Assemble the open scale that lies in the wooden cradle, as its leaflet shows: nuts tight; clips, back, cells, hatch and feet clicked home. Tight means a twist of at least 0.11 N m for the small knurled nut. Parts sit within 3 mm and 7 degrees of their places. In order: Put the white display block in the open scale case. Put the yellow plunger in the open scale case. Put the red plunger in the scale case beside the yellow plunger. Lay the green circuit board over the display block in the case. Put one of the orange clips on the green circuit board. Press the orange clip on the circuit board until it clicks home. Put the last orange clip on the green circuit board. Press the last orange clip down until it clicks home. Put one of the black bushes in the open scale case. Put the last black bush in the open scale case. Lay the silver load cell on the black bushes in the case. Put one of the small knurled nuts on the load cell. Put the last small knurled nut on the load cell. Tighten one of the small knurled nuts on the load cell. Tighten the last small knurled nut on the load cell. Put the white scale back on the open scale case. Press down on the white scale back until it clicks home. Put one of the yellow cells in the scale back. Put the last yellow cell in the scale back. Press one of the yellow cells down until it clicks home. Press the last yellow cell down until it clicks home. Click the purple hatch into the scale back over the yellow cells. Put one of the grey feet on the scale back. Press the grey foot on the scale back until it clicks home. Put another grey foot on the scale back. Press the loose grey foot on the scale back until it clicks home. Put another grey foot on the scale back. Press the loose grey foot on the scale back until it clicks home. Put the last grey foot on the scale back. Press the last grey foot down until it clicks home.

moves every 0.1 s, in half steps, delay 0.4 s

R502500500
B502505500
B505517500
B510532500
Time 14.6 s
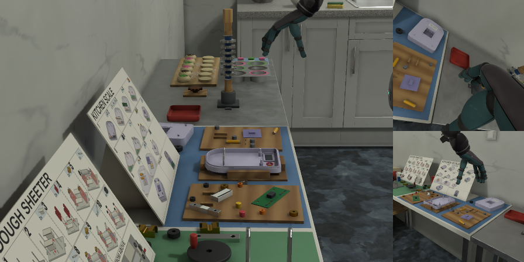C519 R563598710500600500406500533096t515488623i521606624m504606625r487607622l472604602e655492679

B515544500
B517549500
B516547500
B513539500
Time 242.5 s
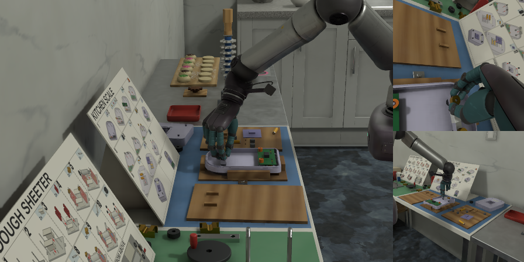C519 R514647627501600500435501424009t515535624i524559625m506560625r490540565l479539559e579546597

Rt503525489m500487494r500500497l500500498
R502498500500514500500l500500498e506502485
R502498500500538500500i497487495r500501498l500501498
R502498500502562500500t502524489i497488495r500501498l500501498
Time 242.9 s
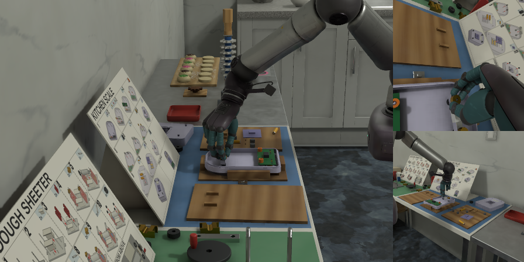C519 R515648627501600500435501424009t515536623i523560625m506560625r490540561l479540555e579546597

R502498500502574500500t504527487i497487494m499486493
R500498500502580502500t506530486i496486494m499484492r499501499l500501499
R500498500500580502500t509534483i496485494m499481491e555494450
R500496502500568502500t509536481i496485494m498480490r499501499
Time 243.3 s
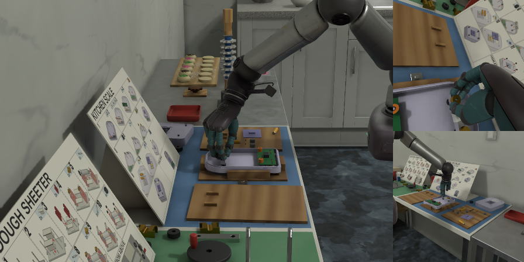C519 R515648627501600500427501432008t514536623i525559625m507560625r491541558l479540552e580546596

R499496506502544500500t507536481i497486494m496478489r500502499
Rt508533483i498488495m497479489
R498498510502508500500t510531485i498490495
Rt510529487i498492497m500482491
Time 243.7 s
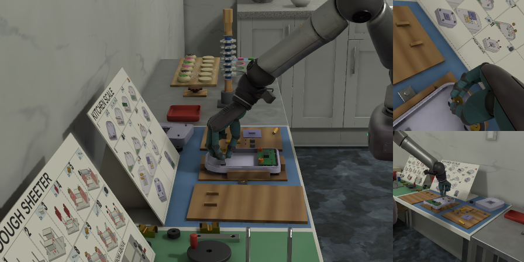C519 R515648626501600499405500470007t513536623i523556624m510562625r490542557l478542551e588544588

Rt508527488i498493497
Rt505520492i498494497m504487494
R499498508t501507498i499498499m497492497
Rt500499500i500502500m493498499
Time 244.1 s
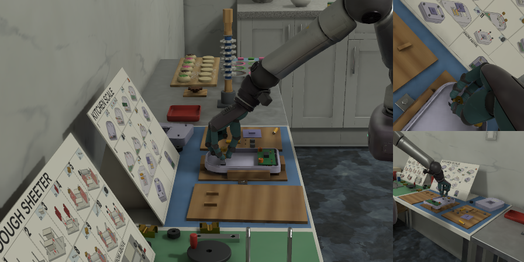C519 R515648625501600499401500483005t513537623i524555623m500559624r490543556l478542551e592544585

Rt500498499i500504500m495500499
Rt500497499i500506500m496503499
Rt500494500i500509501m501506500r500498504l501498502
Rt501493501i500509502m503503501r500499503l501497503
